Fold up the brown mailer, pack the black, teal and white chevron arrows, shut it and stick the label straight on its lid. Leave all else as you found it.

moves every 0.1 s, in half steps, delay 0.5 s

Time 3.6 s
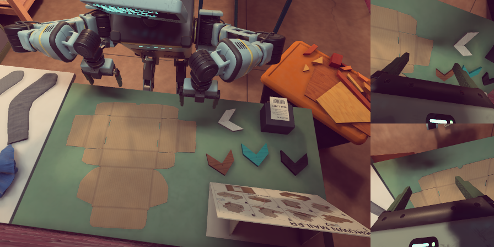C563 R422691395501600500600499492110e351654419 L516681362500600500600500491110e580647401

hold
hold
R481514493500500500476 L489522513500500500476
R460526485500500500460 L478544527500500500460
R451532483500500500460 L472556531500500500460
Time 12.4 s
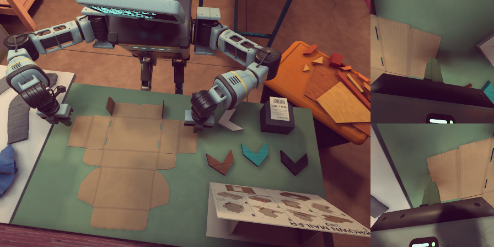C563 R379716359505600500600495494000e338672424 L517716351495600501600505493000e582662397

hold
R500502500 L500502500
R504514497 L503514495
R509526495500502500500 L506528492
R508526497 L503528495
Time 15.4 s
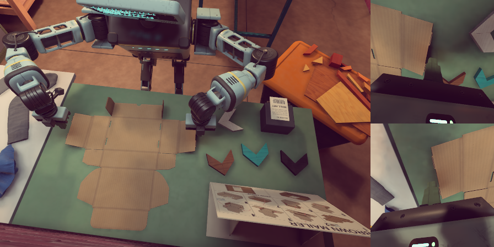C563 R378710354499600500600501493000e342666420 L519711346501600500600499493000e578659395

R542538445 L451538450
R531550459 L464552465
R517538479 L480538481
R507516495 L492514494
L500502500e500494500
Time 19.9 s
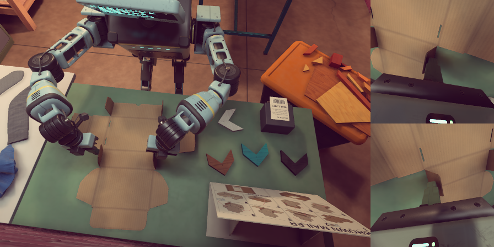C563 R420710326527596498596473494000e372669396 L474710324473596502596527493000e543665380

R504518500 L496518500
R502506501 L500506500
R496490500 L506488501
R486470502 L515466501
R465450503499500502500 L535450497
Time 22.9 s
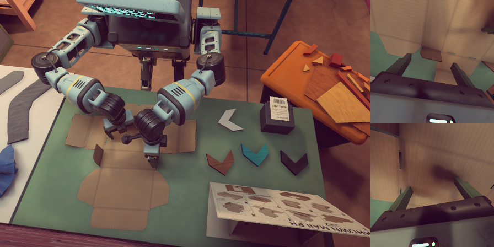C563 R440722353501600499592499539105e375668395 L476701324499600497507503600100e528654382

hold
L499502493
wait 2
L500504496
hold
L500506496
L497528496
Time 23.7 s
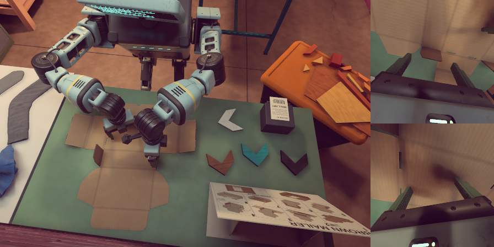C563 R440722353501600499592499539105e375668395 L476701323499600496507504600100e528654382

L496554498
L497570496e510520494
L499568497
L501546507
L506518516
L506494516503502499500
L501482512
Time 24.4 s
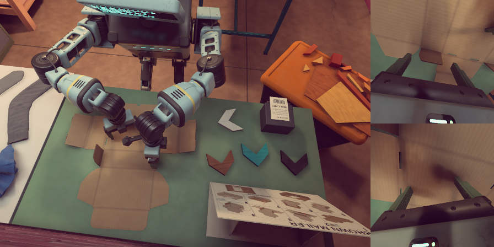C563 R440722353501600499592499539105e375668395 L476707323499600497507504600100e528657382

L498476513504500500500
L498474517507500499500
L500476522
L499476529
L501476534504500500500
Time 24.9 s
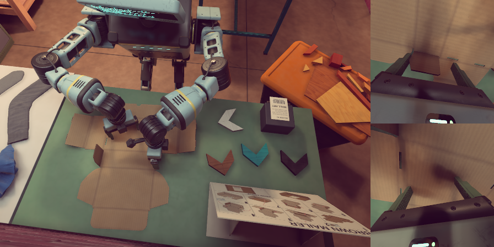C563 R440722353501600499592499539105e375668395 L477716326499600497507503600101e533658381

L501476538509500500484
L500482540
L502488541510502498474
L501500543
L501508543507500499492
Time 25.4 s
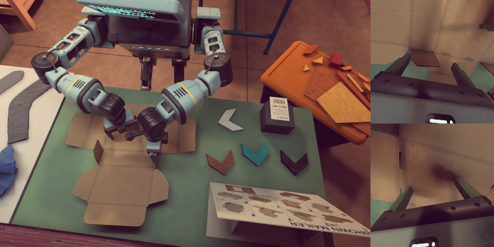C563 R440722353501600499592499539105e375668394 L477708331500600498507502600102e535654383

L502514541
L502516537
L500504522
L499488511
L500478513502500501500
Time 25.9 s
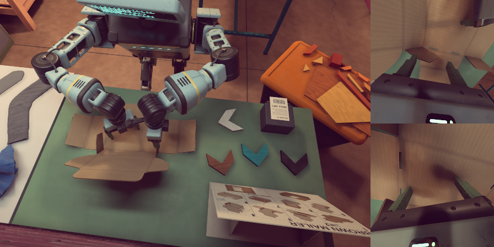C563 R440722353501600499592499539105e375668395 L477702341500600501507499600074e541649385

L501480525502500501511e512478512
L502492546e523482513
L503502563500500500515e535504506
L503508572
L504510575503500499511e530510503
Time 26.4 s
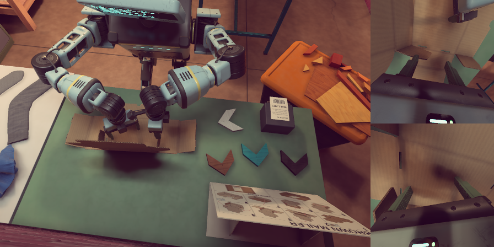C563 R440722353501600499592499539105e375668395 L478702349500600503507497600066e545648386

L502510574503500499500
L502510570
L502506546e514504503
Le506512496
L499504497
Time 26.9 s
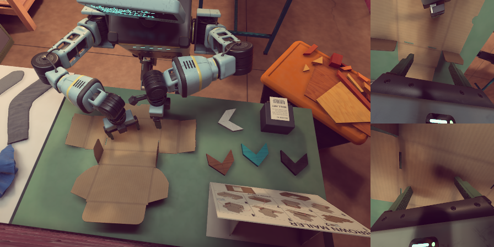C563 R440722353501600499592499539105e375668395 L479700364500600503507497600089e552646388

hold
hold
hold
L497530496500498500500
L496558498500496500500
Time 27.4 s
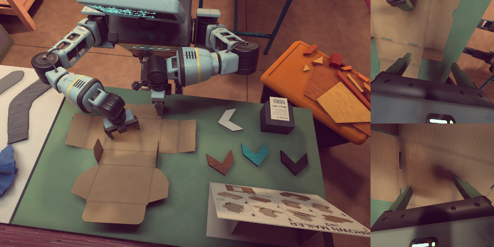C563 R440722353501600499592499539105e375668394 L480702378500600503507497600100e556647389

L496572498
L498566495e496524489
L501542485
L502516477
L502494477499500502500
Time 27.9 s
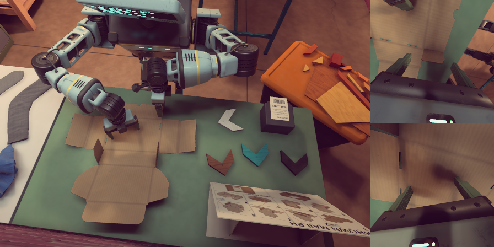C563 R440722353501600499592499539105e375668394 L479706379500600503506497600100e556648388

L501480480497500501500
L499474479496500500500
L498474477496500500500
L498474472496500500500
L499472466496500500494
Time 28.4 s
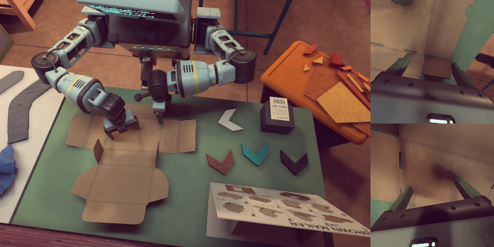C563 R440722353501600499592499539105e375668395 L479716376500600503506497600100e556654386

L497474461
L499474457496498500482
L499480457493498501500
L499490457491500500478
L499500455
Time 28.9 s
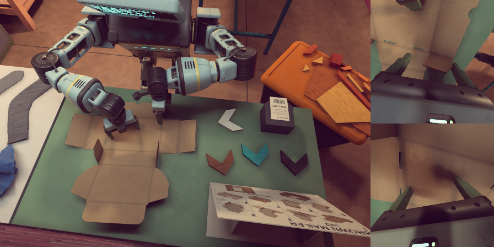C563 R440722353501600499592499539105e375668395 L479709372500600501506499600102e555652387

L498510454496500498484e487502496
L498516454e488502497
L497518456
L499518466
R497536501 L500516478
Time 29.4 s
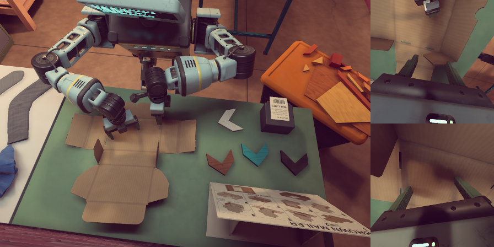C563 R440722353501600499592499539105e375668394 L479702363499600498506502600062e553650387

R497518501 L500516487
R499492502501500503492 L499518493
R498450504
R499406506500500500490e505450509
R492396516e494444517
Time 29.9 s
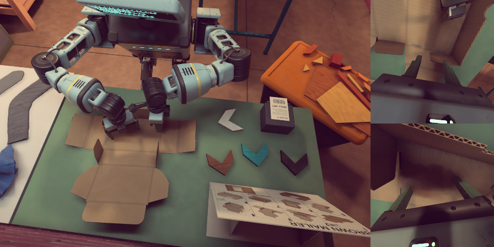C563 R440722353501600499592499539105e375668394 L478705354500600497506503600052e550651386

R483408530502502496500e481454522
R461448552503504493500 L500514500500500500500
R449480569504504491500
R462504551 L501512503
R487506518
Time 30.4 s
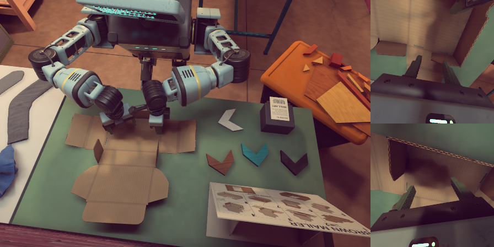C563 R440709354501600499592500539089e376663395 L478705353500600497506503600052e550652385

R500506500
hold
hold
hold
hold
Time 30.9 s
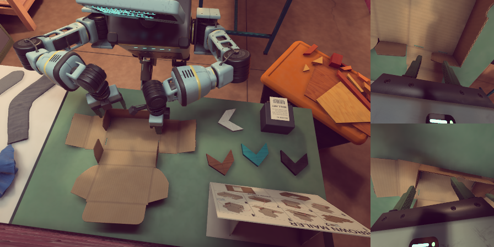C563 R431699367505600501593495537089e363658403 L478705353499600497506503600051e550652385

hold
R501502498
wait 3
R501516498
R503530499
R501534498
R500528500 L499506502
R500522500 L500478500
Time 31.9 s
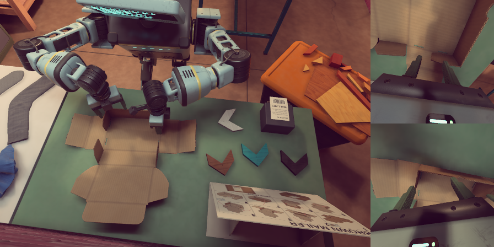C563 R431700366505600502593495537089e363658403 L478705353499600497505503600051e550652385

L499448493500500500517
R500522500502500501500 L497456461
L496488431500500500529
L495508418
L495510415498500499518
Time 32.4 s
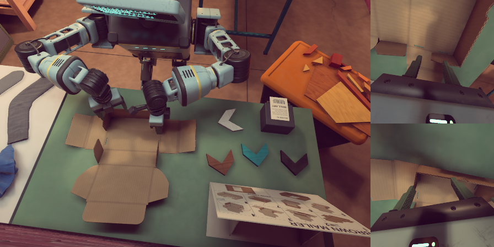C563 R431704366506600501593494537089e363661403 L478705353500600497505503600052e550652385

L494512417
L495522424
L497548452
L498566481500500500500
L502552505504500500500e505516494
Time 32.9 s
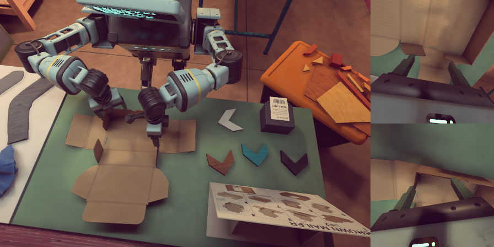C563 R431704366506600502593494537089e363661403 L477699339499600497505503600091e543652384

L502520519507500499500
L500492527
L501478530
L500472531502500501500
L502472532504500500486
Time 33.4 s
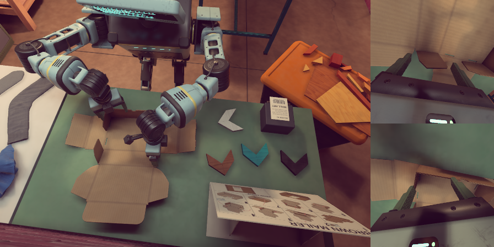C563 R431704366506600502593494537089e363661403 L476710327499600497505503600100e533659381

L501478534507500499500
L500486538507500499481
L500496540
L502504541502500501493
L503510539
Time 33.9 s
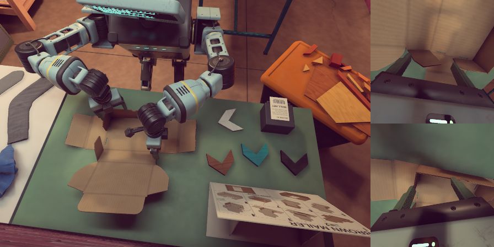C563 R431704366506600501593494537089e363661403 L477706334500600500505500600099e537657382

L503514535
L501514525
L499512515
L498512508
L499514502
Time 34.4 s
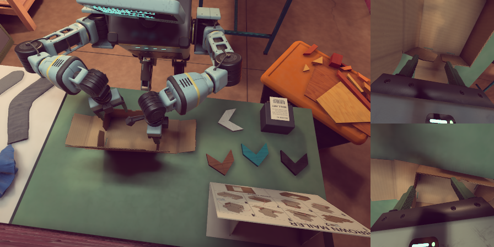C563 R431704366506600502593494537089e363661403 L477703345500600503505497600067e543654383

L502516501498502499500
R500518500 L502520501496502500500
R500500500 L502518501497500501500
R493480501502502501476
R456474503501508498500e467488526 L502518501501500498500
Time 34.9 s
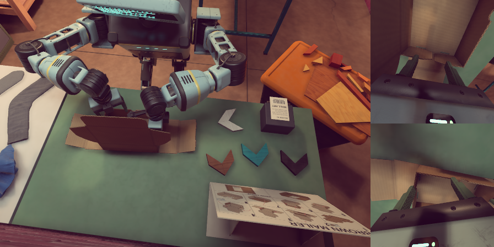C563 R431704366506600501593494537089e363661403 L477705350500600503505497600066e547654384

R416486504500516496460e437498547
R395496505501520494473e425510559 L499518502
R394500504501522494465
R394500504503522495500
R395502505503522495481
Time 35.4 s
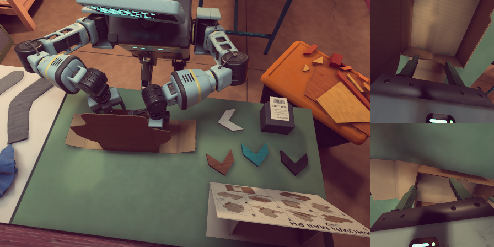C563 R430702366506600502593494536075e363660403 L478706350499600500506500600065e548654384

R398512504500522496500
R400522505500524496493e455520560
R404536505501524494500e460522559
R414550503502522492500
R445574502502516492500
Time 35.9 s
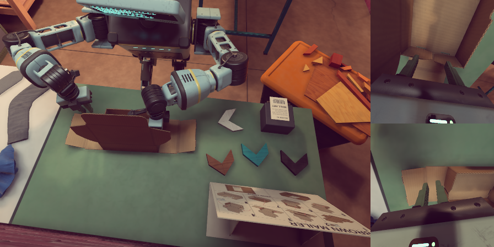C563 R402701368512599501598488518012e344663418 L478706350499600500506500600065e548654384

R477588502501508494500
R496560500
hold
R501502498
hold
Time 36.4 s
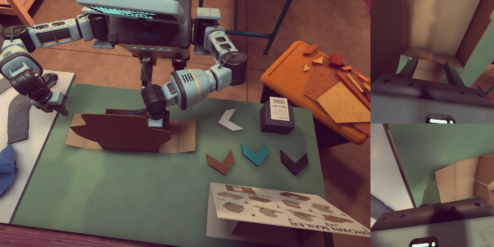C563 R377710369518598499598482497000e332670434 L478706350499600500506500600066e548654384

R503502499501502498500
R515506501499502497500
R526510501498500495500
R526502501500500487500
R521490499500500478500
R521478497499500475500
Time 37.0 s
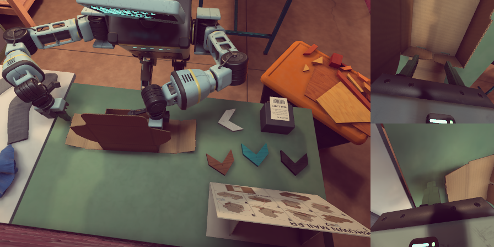C563 R376720369520598499598480495000e330675437 L478706350499600500506500600065e548654384

R526474497499500479500
R532472498500500482500e500492500
R537472498499500484500
R538472496500500487500
R539476497500500491500
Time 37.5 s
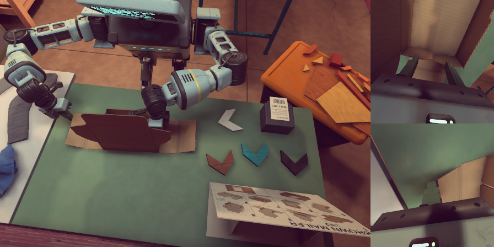C563 R381720369530595498595470494000e330677438 L478706350499600500506500600065e548654384

R545474495501500498500
R549468495500500504500
R552462494499500506500
R554458495499500506500
R558460495e526468464
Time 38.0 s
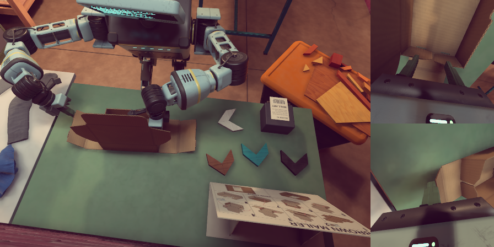C563 R389713369545589497589455495000e330675438 L478706350499600500506500600065e548654384

R563466495501500503510 Le500500500
R561478494499500506507
R556490494499500511521
R546502496501500521500
R540506495502500528534
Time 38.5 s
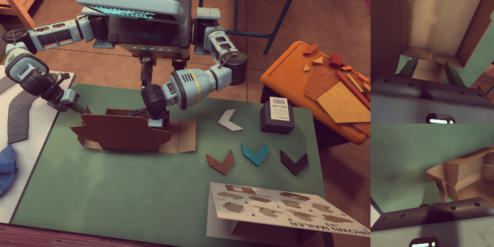C563 R401703368543590497590457495000e334671430 L478706350499600500506500600067e548654384

R536512495503500530500
R531518495502500528525
R519524498
R509528500501500503513
R507534499504500495500
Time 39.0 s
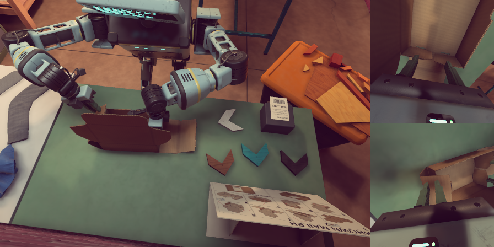C563 R417698367534594498594466495021e343663419 L478706350500600500506500600065e548653384

R512536499511500496492
R509534500517500506500
R504530500523498516485
R498526499527496522500
R494528499531496524492
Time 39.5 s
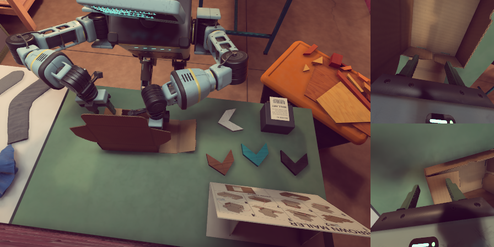C563 R423703367517599499598483494067e352660411 L478706350499600499506501600066e548653384

R491528500530498517500
R488526501529498510491e531514477
R486520502527500504500e523512485
R486516502522500504491
R484516501515500505500
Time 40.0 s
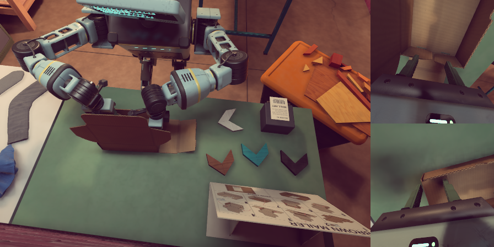C563 R425710367509598516599492493051e359663404 L478706350499600499506501600066e548653384

R482512500506500505480
R487512500
R491512500
R496512498500500504500
R496516500501500507500
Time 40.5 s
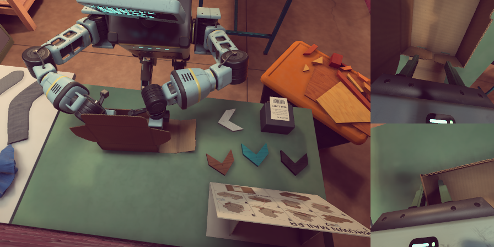C563 R423715367500592540600502494027e368665399 L478706351499600500506500600066e548653384

R493522501502500510500
R490528502505500513500
R488534503507500517500e519502489
R485536504508500520504e520494490
R484536506507500521500e520494490 L496518498
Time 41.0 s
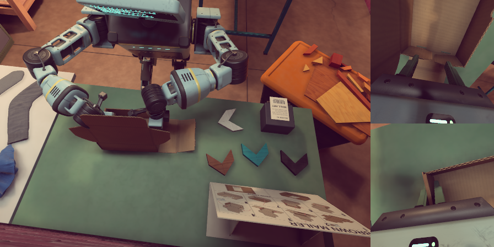C563 R421717367500591542600502494011e367667399 L478706351499600499506501600066e548653384

R481538506507500521490e519498494 L494518499
R482538505506498519500 L490518497
R482540505506498514507 L487514498
R484540506 L490496497
R485540508507498512500 L498476499502506501485
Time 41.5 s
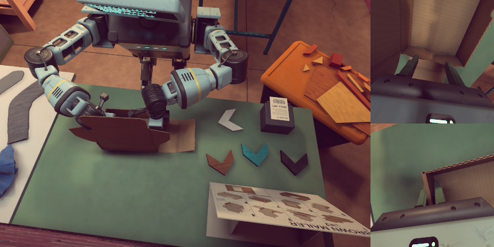C563 R420717367496590544599508493013e369665398 L478706351499600499505501600066e548653384

R485540508511500510500 L526474506498528504500
R486540511513500511510 L556488514496554505478
R486540511514502511491e513510491 L570498516495568506500
R494536513517502506489 L570500516495570506483
R494536513518502504500 L570500516496568505500
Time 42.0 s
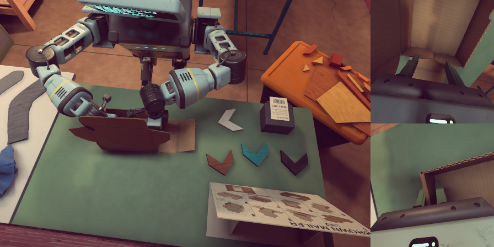C563 R420718367491589544599514493017e371663397 L476706351500600500506500600066e546653384

R492534512517500502511 L570502516496570505488
R497526510512500493500 L569506514496570505500
R504516506506498483500 L572512513496570505500
R507508503505498476500 L572518513495568506500
R505500503503500475500 L571526514495568506491e565530545
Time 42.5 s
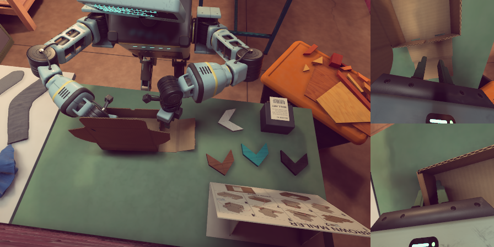C563 R419719367487589544598518493021e373662397 L490701355494600497550506586022e563654389

R503500504503500484500e483508507 L569538514495568506500
L562548510497564507500
L542568505497542507500
L516580503499520506500
L502554501
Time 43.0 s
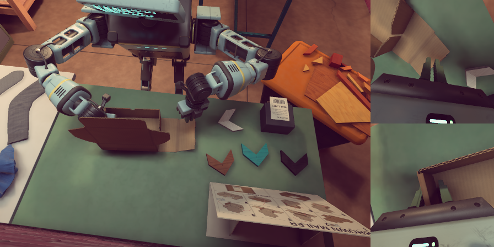C563 R420719367496591541600507494032e369663399 L510704359487599497591513539009e584663398

L500520500
R500504500
L500500500500500500500
L496502500
R500502500 L483508507499498502500
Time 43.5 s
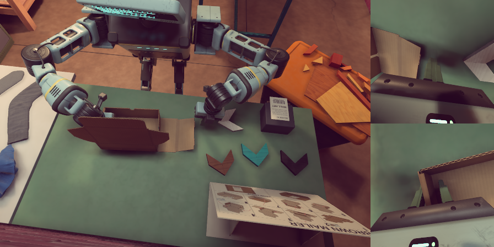C563 R421719367502591541600501494032e367663400 L522719362479598501598521495000e595673407

R500500500503500499490 L473512514500496504500
R496500500503498499500 L475502510502496514500
R494502499501496498483 L480488504502498523500
R496502500 L480480499501500525500
L473474500500500522500
